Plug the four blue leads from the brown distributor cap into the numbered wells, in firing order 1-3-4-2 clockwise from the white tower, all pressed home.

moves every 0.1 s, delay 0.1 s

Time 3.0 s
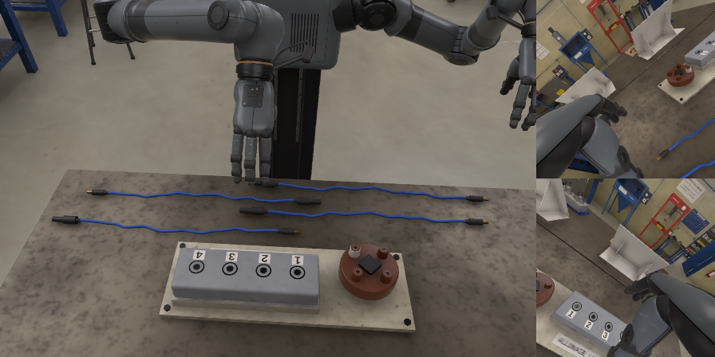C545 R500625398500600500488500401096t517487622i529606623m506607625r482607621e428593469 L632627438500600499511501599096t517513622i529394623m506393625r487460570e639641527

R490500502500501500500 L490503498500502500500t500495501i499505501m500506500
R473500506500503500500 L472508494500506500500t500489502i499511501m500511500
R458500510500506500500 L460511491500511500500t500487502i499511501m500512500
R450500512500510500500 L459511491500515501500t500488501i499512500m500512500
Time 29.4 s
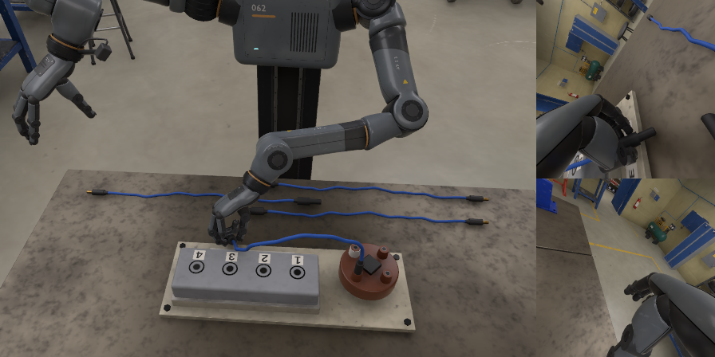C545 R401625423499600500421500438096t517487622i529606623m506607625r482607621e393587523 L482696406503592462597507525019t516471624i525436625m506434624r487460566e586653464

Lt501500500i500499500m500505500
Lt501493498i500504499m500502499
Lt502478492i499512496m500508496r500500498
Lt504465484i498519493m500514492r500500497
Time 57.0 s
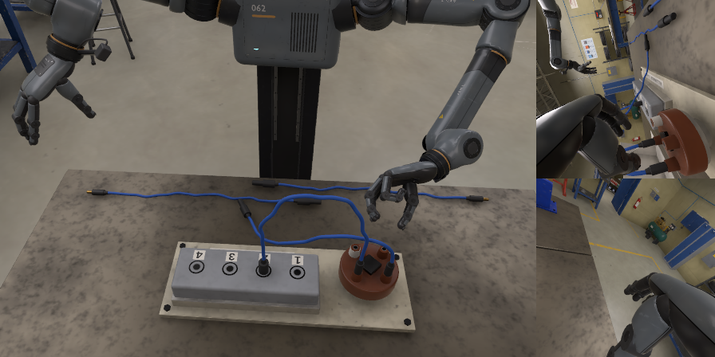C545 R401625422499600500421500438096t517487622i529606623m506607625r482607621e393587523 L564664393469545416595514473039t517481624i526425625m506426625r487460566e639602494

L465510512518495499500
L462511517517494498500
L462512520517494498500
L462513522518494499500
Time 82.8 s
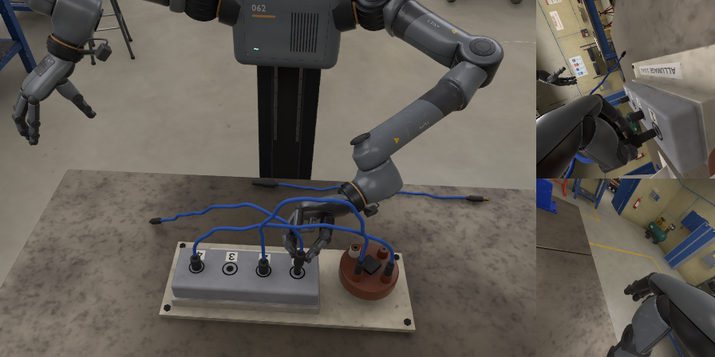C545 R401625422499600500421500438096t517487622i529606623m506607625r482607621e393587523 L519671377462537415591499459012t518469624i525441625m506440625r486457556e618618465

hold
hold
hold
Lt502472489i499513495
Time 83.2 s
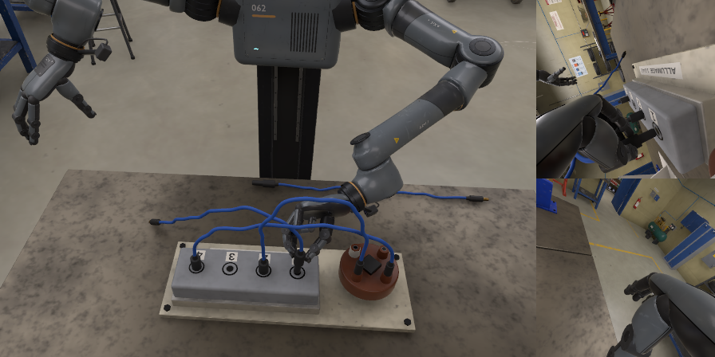C545 R401625423499600500421500438096t517487622i529606623m506607625r482607621e393587523 L519671377462537415591499459012t518469624i525441625m506440625r486457556e618618465

hold
L500501500
L500502500
L500503501
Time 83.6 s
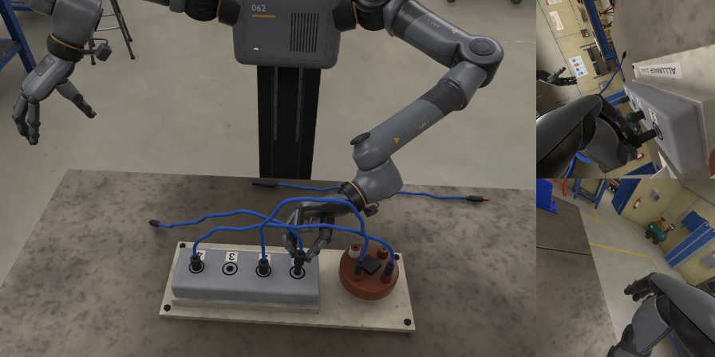C545 R401625423499600500421500438096t517487622i529606623m506607625r482607621e393587523 L519671377462537415591499459012t517469624i525441625m506440625r486457556e618618465

L500503501
L500504500e499503500
L500505500e498503499
L500505500e499504500
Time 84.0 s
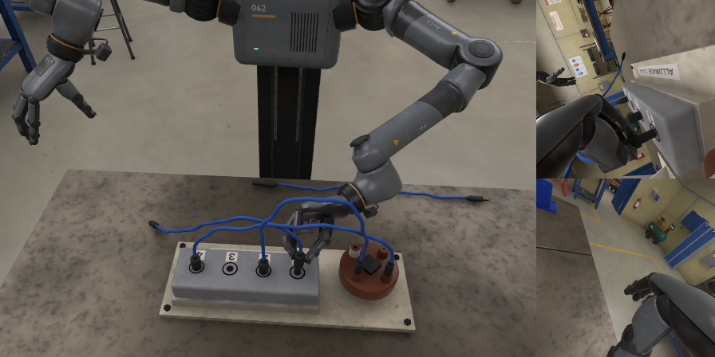C545 R401625423499600500421500438096t517487622i529606623m506607625r482607621e393587523 L519672377462537415591499459012t517469624i525441625m506440625r486457556e618619465

Le500502500
Li499512495
hold
hold
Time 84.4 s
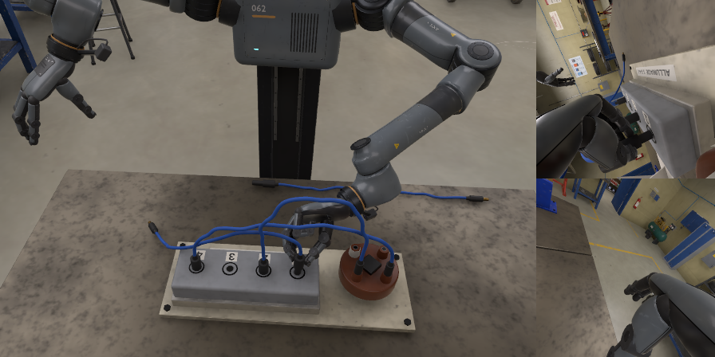C545 R401625423499600500421500438096t517487622i529606623m506607625r482607621e393588523 L519674377462537415591499459012t517469624i525441624m506440625r486457556e618620465

L500502501
L500506500
L500507500
L500507501
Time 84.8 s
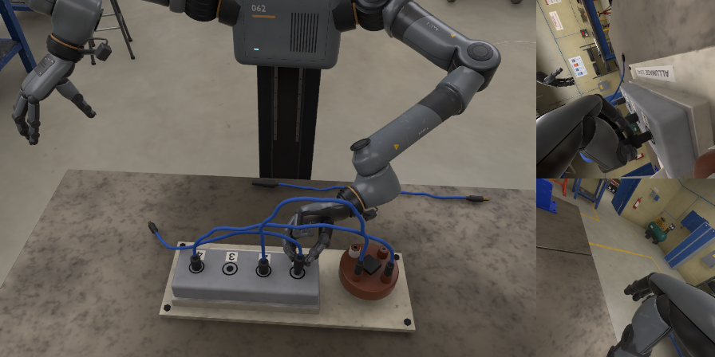C545 R401625423499600500421500438096t517487622i529606623m506607625r482607621e393588523 L519675377462537415591499459012t517469624i525441624m506440625r486457556e618621465

L501507500t504469487i499514495m500519490
Lt505465485i499515494m500521489
Lt506462482i499517493m500523487
hold
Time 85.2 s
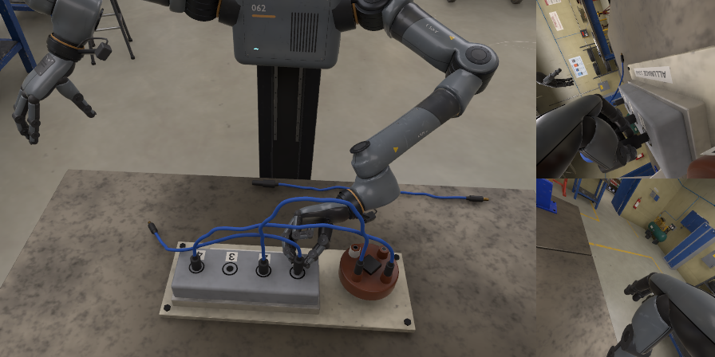C545 R401625423499600500421499438096t517487622i529606623m506607625r482607621e393588523 L519676377462537415591499459012t516469624i525441624m506440625r486457556e617622465

L501503500
L501505500
L501508500
L501511500
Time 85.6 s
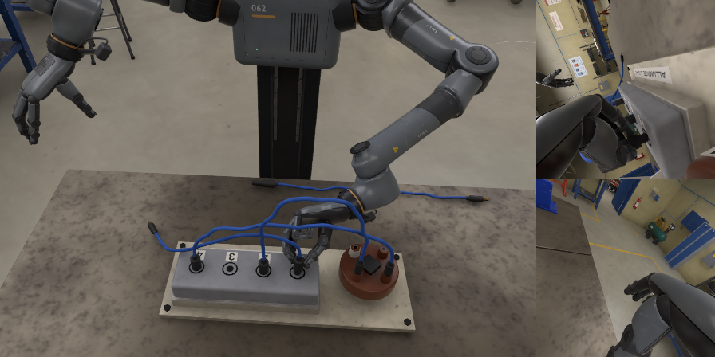C545 R401625423499600500421499438096t517487622i529606623m506607625r482607621e393588523 L519676377462537415591499459012t516469624i525442624m506440625r486457556e617623465

L501513500
L501514500
L502516499
L502519499
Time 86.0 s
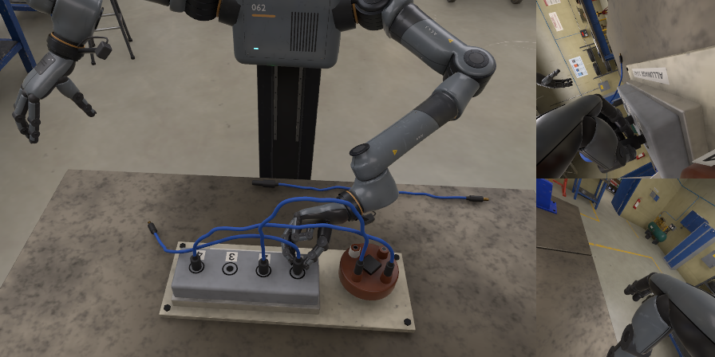C545 R401625423499600500421499438096t517487622i529606623m506607625r482607621e393587523 L519678377462536415591499459012t515469623i524442624m506440625r486457556e617625466

L502517499
L502513499
Lt507461481i499517492m500521489
hold
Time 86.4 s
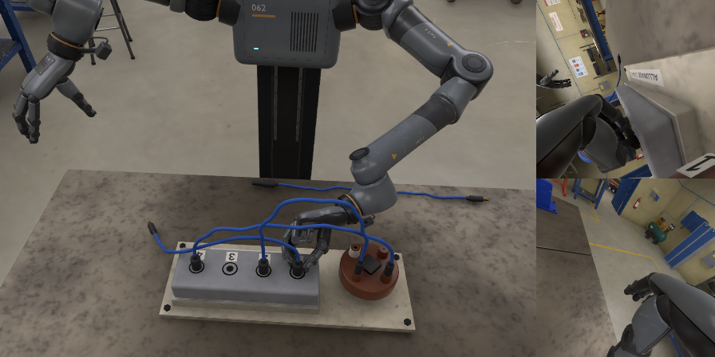C545 R401625423499600500421499438096t517487622i529606623m506607625r482607621e393588523 L519680377462536415591499459012t515469623i524442624m506440625r486457556e616628466

hold
L502508500
L502503500
L502499499
L502496500
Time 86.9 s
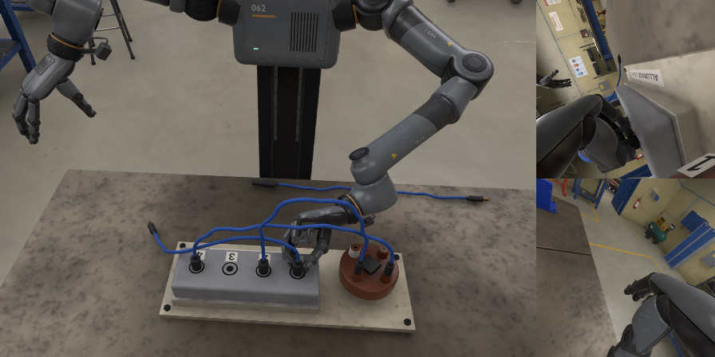C545 R401625423499600500421499438096t517487622i529606623m506607625r482607621e393588523 L519680377462537415591500459012t515469623i524442624m506439625r486457556e617627466

L502495500
hold
L501496500
hold
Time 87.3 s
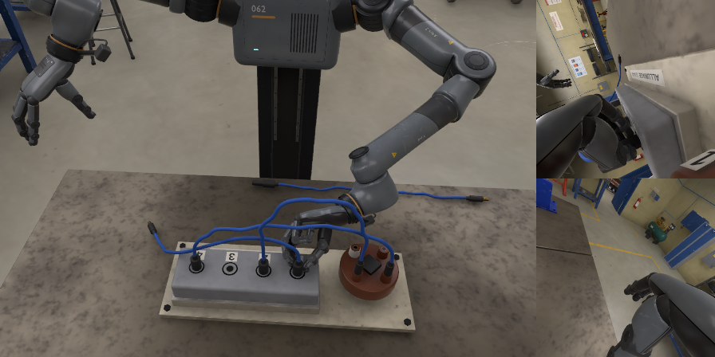C545 R401625422499600500421500438096t517487622i529606623m506607625r482607621e393588523 L519680377462538416591499459012t516469623i525442624m506440625r486457556e617625466

hold
Rr500499500
Rr502480501 Lt505462482
Rr504448488
Rr505437459
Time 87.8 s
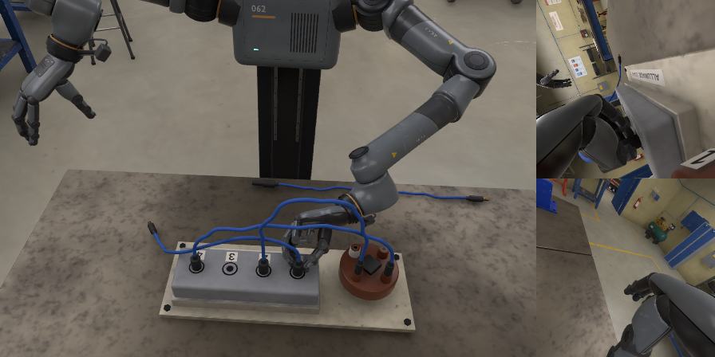C545 R401625422499600500421500438096t517487622i529606623m506607625r482603622e393588523 L519680377462538416591499459012t516469623i525442624m506440625r486457556e617625466

Rr503455448
Rr501482458
Rr500498481
Rr500500493 Lt504462482
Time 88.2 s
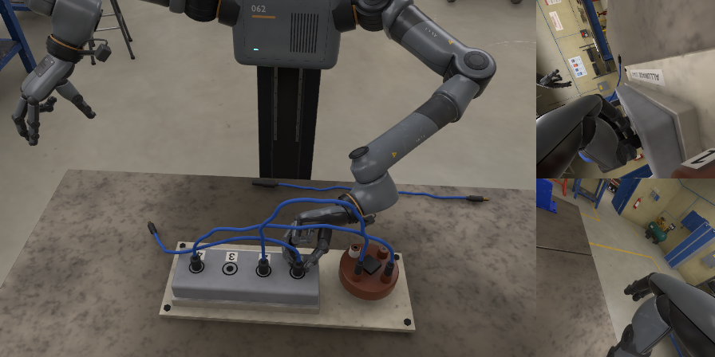C545 R401625422499600500421500438096t517487622i529606623m506607625r487540573e393588523 L519680377462538416591499459012t516469623i525442624m506439625r486457556e617625466

R501501501500501500500t500502501i500498501m500497500 L501497501t502471488i499514495m500516492
R506510500500506500500t500508502i499492501m500492500r500500499 L500499501t500489497i500505499m500506498
R511518499500513501500t500511502i499489501m500488500 L499500501t500501500i500499500m500499500
R511519498501517501500t500510501i499489500m500488500 Lt500501500i500499500m500499500
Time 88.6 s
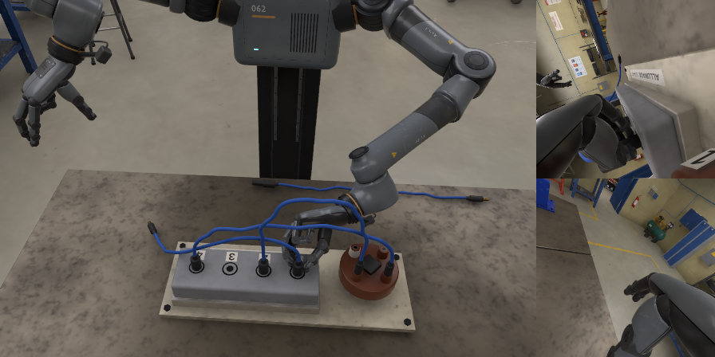C545 R402627422499600500419500441096t517490623i529603624m506604625r487540567e393588521 L519680377462538415591499459013t516469624i525441624m506439626r486457556e617625466

R509515497501518501500t500511500i499489500m500488500 L501500503t500501499i500498499m500498499
R507512498501518501500t500510500i499488500m500488500 L507496515t500501499i500498499m500498499
R506510499501518501500t500510500i499488500m500488500 L514491529t500505500i501494500m500494499r500501502
R506509499501519501500t500512500i499488500m500488500 L523486534500504498500t500509500i501488501m500490500r500501505e527480523
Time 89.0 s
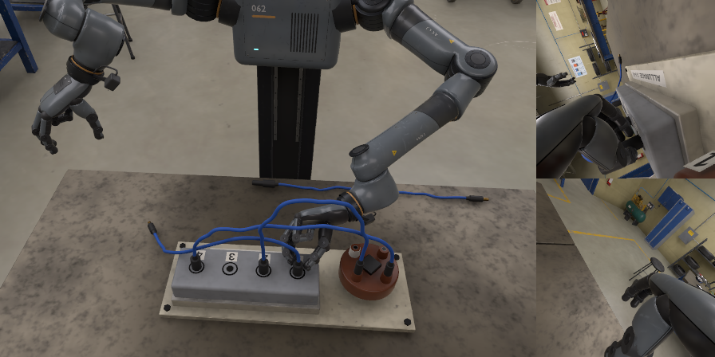C545 R406634421499600502407499464069t517503624i527588625m506589625r487540567e394591512 L520679379463537415591499459017t516471623i525439624m506437625r486457556e619624467

R506509499501519501500t500511500i499488500m500488500 L532484531499507497500i501489501m500490500r500500506e528485529
R506510498501518501500t500510500i500495500m500493500 L539486524499510498500r500501505e527505537
R506511498501518501500t500509500i500495500m500495500 L543489519500512500500r500501505e524519541
R505510498501518501500t500502499e510499481 L545489518503509505500i500499500r500501504e519524542
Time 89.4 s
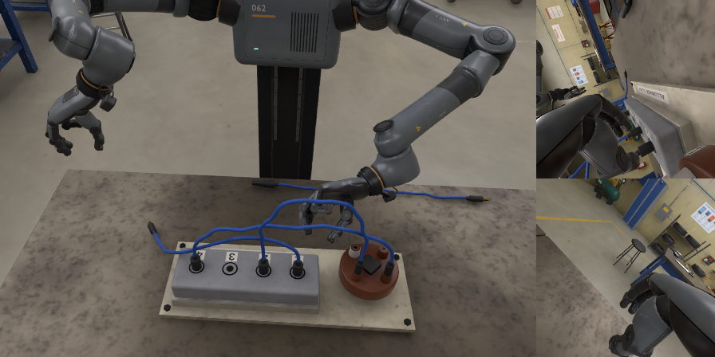C545 R408638421498600503400499492042t517516624i526574625m506575625r487540567e397594502 L532672392457537418587496452036t516479623i526428625m506426625r487458562e631619479

R505510498501518500500t501514497i499489498m500491498r500500498e511493482 L543488519506504510500m500501500r500501504e516524542
R505509498501518500500t500502500i500499500m500498500r500501500e512492482 L544489517508501511500e512521539
R505509499501519500500t500510499i500496499m500496499r500500499e512494482 L546490515509499508500e509516536
R505509498501519500500t499496501i500504501m500503501r500500501e513493483 L545488516509496502500e510503535
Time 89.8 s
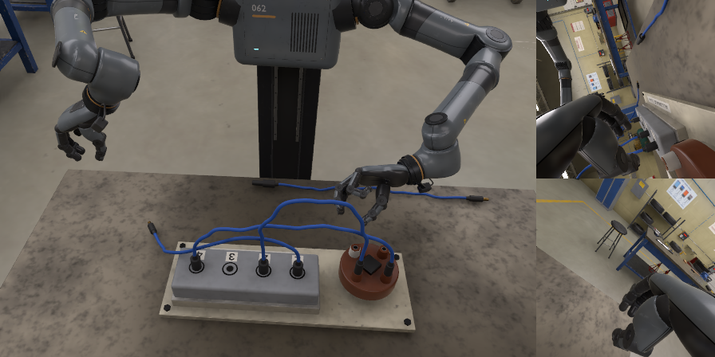C545 R411643420499600505402498519025t518526622i525567624m506569624r487540566e402593494 L551667400446538425583509445037t516480623i526427625m506426625r487460566e638627497

R505510498501518500500e514492484 L542486517509495498500e510494534
R505510499501518500500e514493485 L539489514507496497500e507496529
R505509499501518500500e514494485 L538495508505497498500e502506522
R505510498501518500500e514497486 L534499503503498499500e499513517
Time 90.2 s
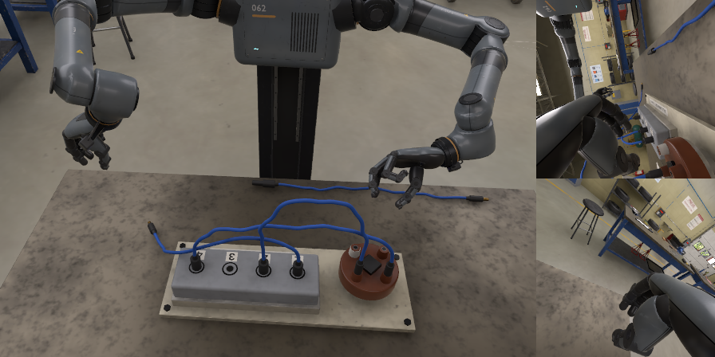C545 R413647419501600507411498546031t517523623i526571625m506571625r487540566e407590487 L569662407451547427586515452037t516480623i526427625m506427625r487460567e642627511

R505510497501518500500e513499486 L528499501e498515511
R505510498501519500500e513500487 L517499501e498511506
R505510499501519499500e512501488
R504510499501518499500e511503489 L501500500
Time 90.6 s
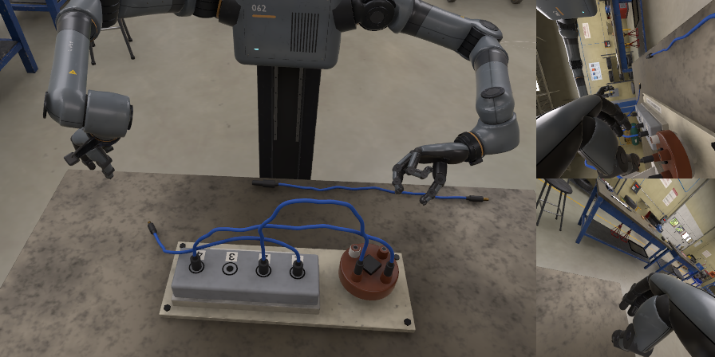C545 R415651418503600508427497569032t517522623i526571625m506571625r487540567e413589481 L581661408452549427587515453037t516480623i526427625m506427625r487460567e641632516

R504510498500518499500e511503489
R505510498500518499500e509506491
R506509499501518499500e509507491
R505510499501518499500e508508492
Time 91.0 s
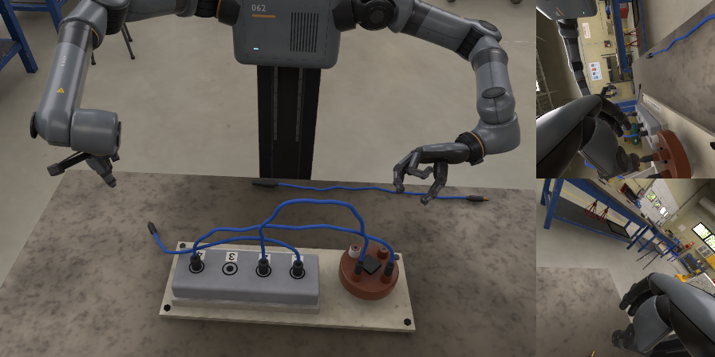C545 R418656417506600507449497586032t517522623i526571625m506571625r487540567e418591476 L581661408453549427587515453037t516480623i526427625m506427625r487460567e641632516

R505510499500518499500e506508493
R504510499500519499500e505508494
R504510499501519499500e505511494
R505510499501518499500e503512496
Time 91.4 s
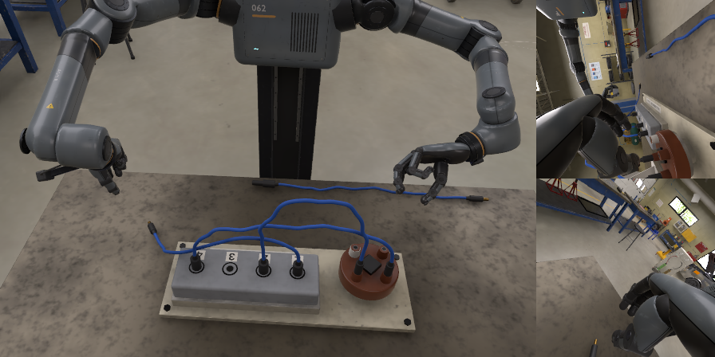C545 R420660417509599506475496597032t517522623i526571625m506571625r487540567e421594473 L581661408453549427587515453037t516480623i526427625m506427625r487460567e641632516

R505510499500518499500
R505510499500518499500
R505510499500518499500
R505510499500519499500
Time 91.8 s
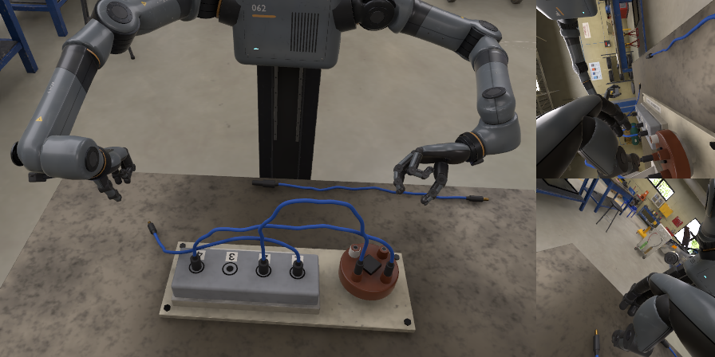C545 R422664416512599504502495600032t517522623i526571625m506571625r487540567e422600472 L581661408453549427587515453037t516480623i526427625m506427625r487460567e641632516

R505510499500519499500
R505510499500518499500
R504510499500518499500
R504510499500519499500
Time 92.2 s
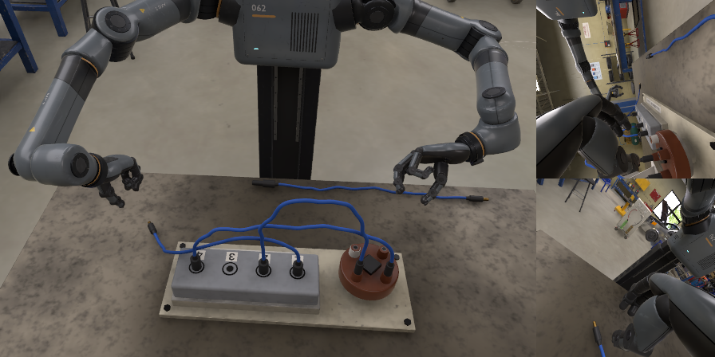C545 R425669415514599501529495595032t517522623i526571625m506571625r487540567e420605473 L581661408453549427587515453037t516480623i526427625m506427625r487460567e641632516

R504510499499519499500
R505510500499518499500
R504510500499518498500
R504510499499518498500
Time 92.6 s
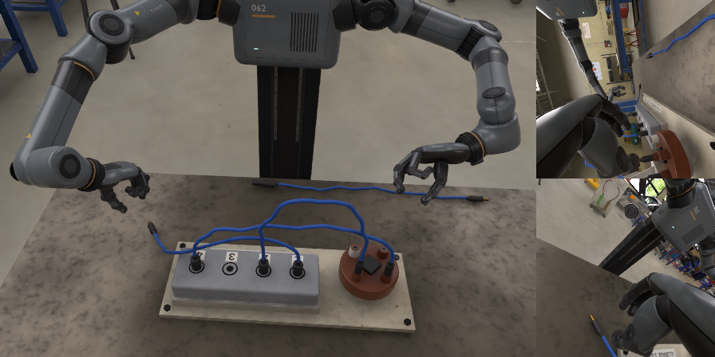C545 R427673415515599496555495584032t517522623i526571625m506571625r487540567e416607476 L581661408453549427587515453037t516480623i526427625m506427625r487460567e641632516

R504511499500519499500
R505511500500519499500
R504514500499518499500
R504519499499517499500
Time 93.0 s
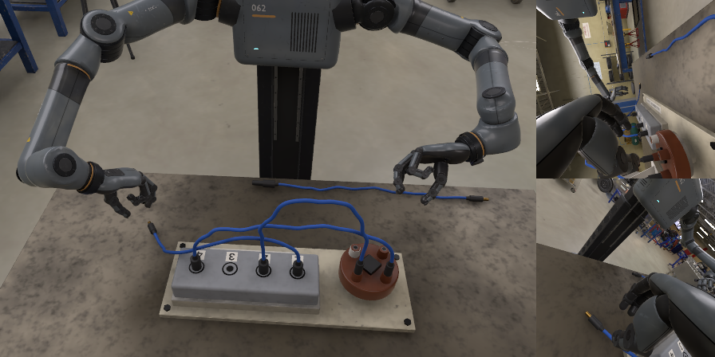C545 R429678414514599492576494565032t517522623i526571625m506571625r487540567e410609481 L581661408453549427587515453037t516480623i526427625m506427625r487460567e641632516

R505524500499516499500
R504527500499509499500
R501525500499503499500
R500516500
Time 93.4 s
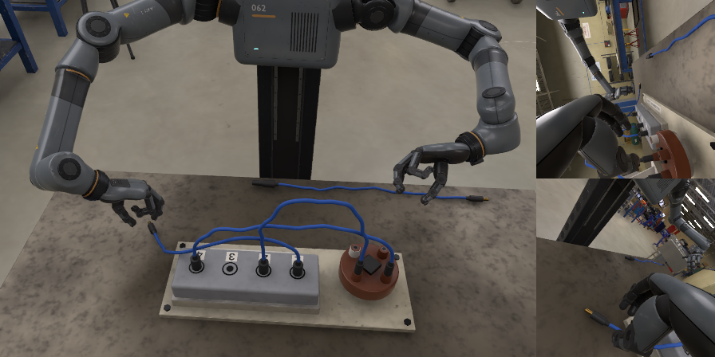C545 R430688414514598488588494548032t517522623i526571625m506571625r487540567e407613485 L581661408453549427587515453037t516480623i526427625m506427625r487460567e641632516

R500506500
hold
hold
R502505507500501500500e496494505
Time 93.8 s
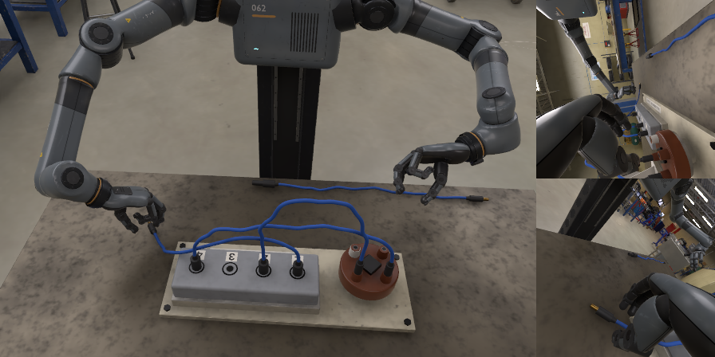C545 R430692414514598488588493547032t517522623i526571625m506571625r487540567e408615484 L581661408453549427587515453037t516480623i526427625m506427625r487460567e641632516

R505511512499502500500e491495510
R505515512499503500500
R503516510499503500500
R502514506
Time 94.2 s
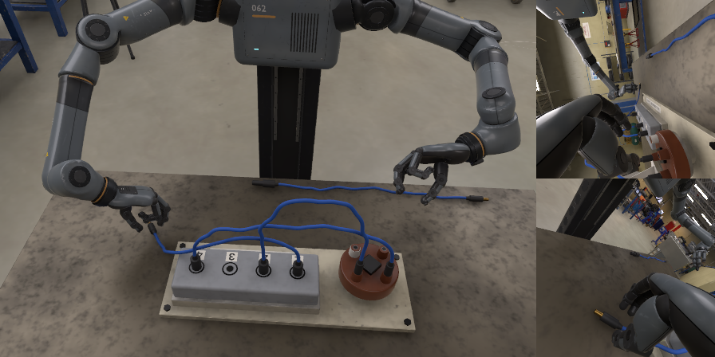C545 R432696417513598486589494545032t517522623i526571625m506571625r487540567e405614487 L581661408453549427587515453037t516480623i526427625m506427625r487460567e641632516

R500513503
R500510500
R500508500
R500505500
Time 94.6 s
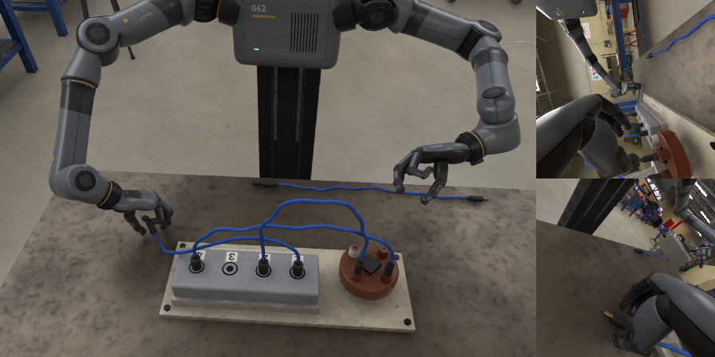C545 R432701419513598486590494544032t517522623i526571625m506571625r487540567e405617488 L581661408453549427587515453037t516480623i526427625m506427625r487460567e641632516

hold
hold
hold
Rt500505500i500495500m500495500
hold
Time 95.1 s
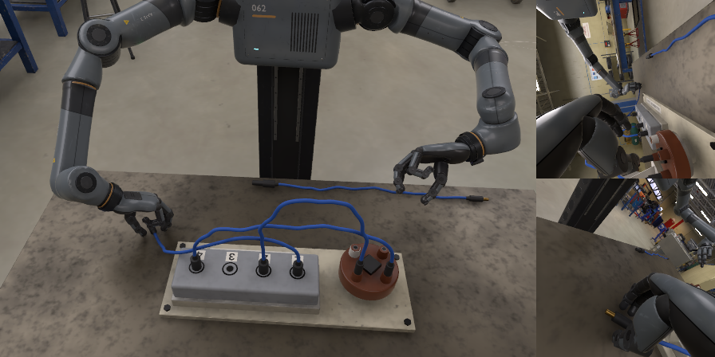C545 R432702419513598485590495543032t517523623i526571625m506571625r487540567e405617488 L581661408453549427587515453037t516480623i526427625m506427625r487460567e641632516

Ri499495500m500495500
Rt501504500i499494500m500495500
Rt501504500i499495500m500495500
Ri499494500m500495500
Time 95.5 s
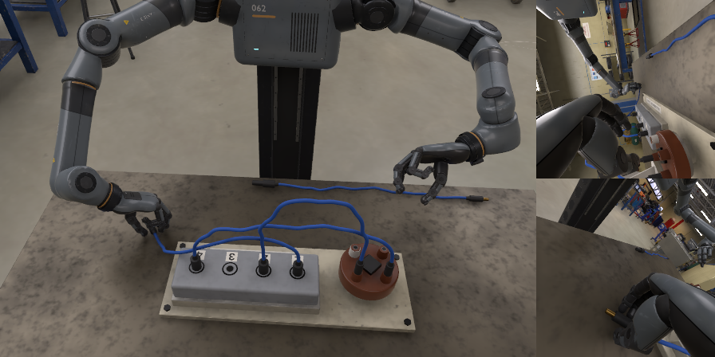C545 R432702419513598485590495543022t516526623i525564625m506565625r487540567e405617488 L581661408453549427587515453037t516480623i526427625m506427625r487460567e641632516

Rt501504500i499494500m500495500
Rt501505500i499494500m500495500
Ri499494500m500495500
Rt501500500m500495500
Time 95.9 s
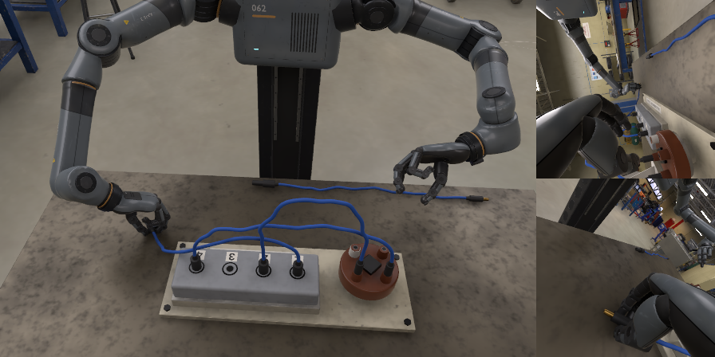C545 R432702419513598485590495543013t516529624i524558625m506559625r487540567e405617488 L581661408453549427587515453037t516480623i526427625m506427625r487460567e641632516

Rt501508498i500495498m500497498
Rt503523492i499488495m500491495r500500498
Rt505537484i499482492m500486491r500500497
Rt505539481i498481491m500484491
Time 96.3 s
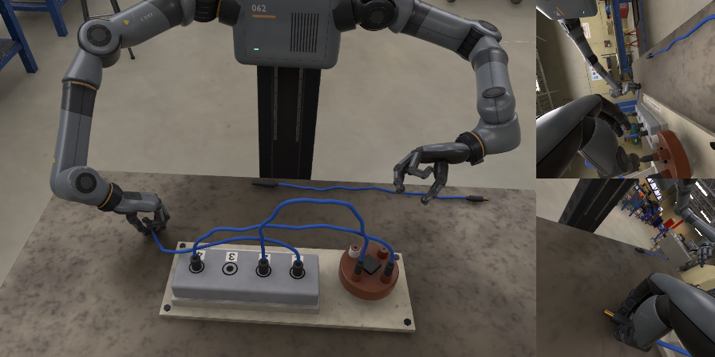C545 R432702419513598485590494544009t516531623i524556625m506556624r487540566e405617488 L581661408453549427587515453037t516480623i526427625m506427625r487460567e641632516

Ri498480490m500483491r500500497
Rt506537482i498479490r500500497
hold
Rr500500497
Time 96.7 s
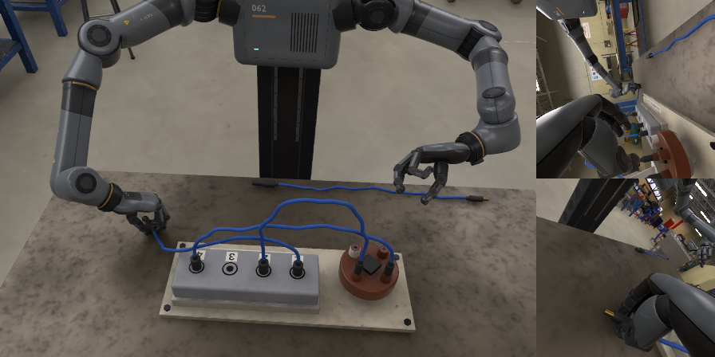C545 R432702419513598486590494544007t516533623i524556625m506556624r487540562e405618488 L581661408453549427587515453037t516480623i526427625m506427625r487460567e641632516

hold
R500499501
R500491501r500501498
R500480500
